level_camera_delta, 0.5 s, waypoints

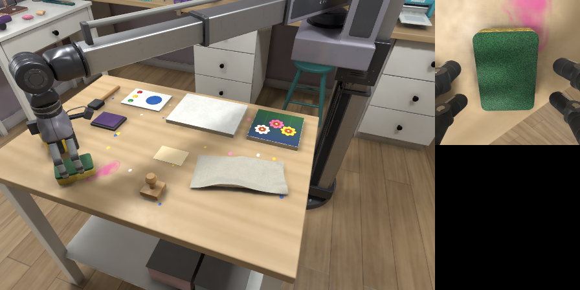R -382 525 540, 0 100 0, 46 0 -89, 85, tips 18 -50 147, 18 50 147, -18 51 147, -18 -50 147. Camera 1340, 1 66 75, 100 -1 0

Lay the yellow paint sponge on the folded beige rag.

R500533500500500500501t500500500i500500500m500500500r500500500
